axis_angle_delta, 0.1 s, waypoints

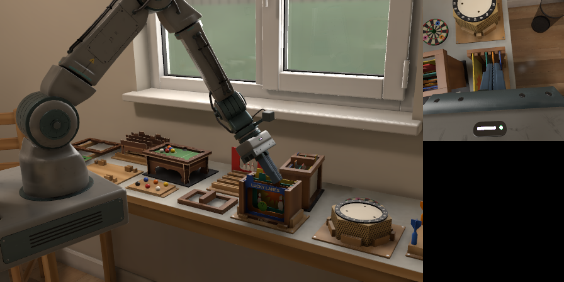R 540 -247 127, 16 -58 -80, -96 -27 0, 1. Base. Camera -314 -993 578, 62 73 -29, 75 -66 -3

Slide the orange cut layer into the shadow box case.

position: 0.0 0.0 -0.1; rotation: 0.69 0.28 0.67 0.9; gripper: 1.6
base: 0.0 0.0 0.0
